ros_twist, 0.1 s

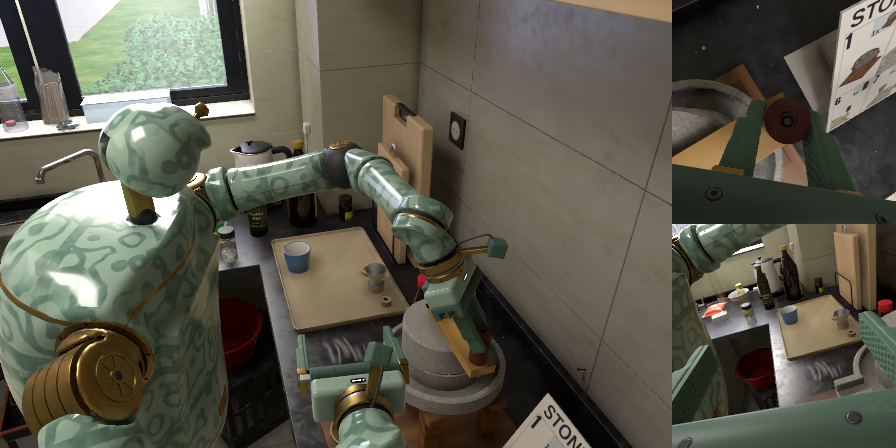R 387 -122 363, -15 99 -7, 99 15 -1, 110. L 596 -47 300, 45 -23 -86, -44 -90 1, 30. Base. Camera 399 -670 863, -3 87 -49, 100 2 -3

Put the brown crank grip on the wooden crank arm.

right_twist: {linear: {x: 0.000, y: 0.000, z: 0.000}, angular: {x: 0.00, y: 0.00, z: 0.00}}
right_gripper: {position: 0.110}
left_twist: {linear: {x: 0.000, y: 0.000, z: 0.000}, angular: {x: 0.00, y: 0.00, z: 0.00}}
left_gripper: {position: 0.048}
cmd_vel: {linear: {x: 0.000, y: 0.000}, angular: {z: 0.00}}
